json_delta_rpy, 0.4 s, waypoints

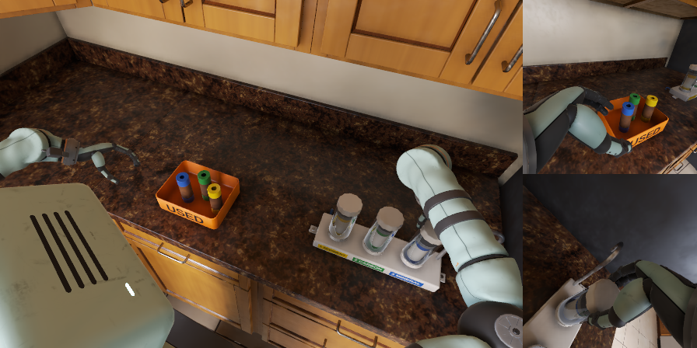R 558 -403 177, -2 1 -100, 1 -100 -1, 50, tips 13 6 105, 19 69 105, 3 69 105. L 374 331 175, -3 -75 -66, -100 4 -1, 56, tips 13 -5 104, 18 -74 105, 3 -73 105. Base. Camera 78 -210 777, 57 29 -77, 46 -89 1

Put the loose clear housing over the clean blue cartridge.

{"right": {"position": {"x": -0.3, "y": 0.6, "z": 0.5}, "rotation": {"roll": -0.5, "pitch": -0.4, "yaw": -27.8}, "grip": 0.44, "thumb": {"thumb_x": 2.2, "thumb_y": 27.9, "thumb_z": -4.3}, "index": {"index_x": -1.8, "index_y": -16.1, "index_z": -2.8}, "middle": {"middle_x": 0.1, "middle_y": -10.1, "middle_z": -2.2}}, "left": {"position": {"x": 0.5, "y": 0.4, "z": -0.2}, "thumb": {"thumb_x": -0.3, "thumb_y": 0.7, "thumb_z": -0.1}, "index": {"index_x": 0.0, "index_y": -0.2, "index_z": 0.0}, "middle": {"middle_x": 0.1, "middle_y": -0.2, "middle_z": -0.2}}}
